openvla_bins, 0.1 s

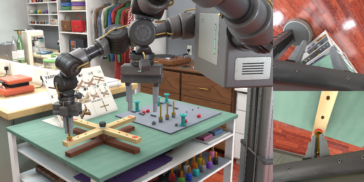R -283 166 1370, 2 97 24, 98 4 -21, 7. L 17 45 922, 1 97 24, -99 -3 16, 60. Base. Camera 600, -1 -97 -24

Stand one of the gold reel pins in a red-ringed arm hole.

128 130 128 128 128 128 1 128 128 128 128 128 128 139 128 128 128
